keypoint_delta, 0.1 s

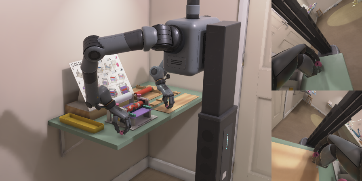R 200 765 2058, 1 100 0, 51 -1 -86, 16, tips 17 31 123, 25 62 124, 6 64 124, -14 43 56. L -74 769 1692, 1 100 0, -99 1 17, 16, tips 17 -31 123, 25 -64 124, 6 -62 123, -14 -43 57. Base. Camera 799, 0 31 95, 100 0 0

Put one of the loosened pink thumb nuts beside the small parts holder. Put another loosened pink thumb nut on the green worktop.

R503515500506500488489500512t504525491i499489496m500487494r500500500 L500514497512500498483501502t503478492i499515495m500507497r500500499 B500500500
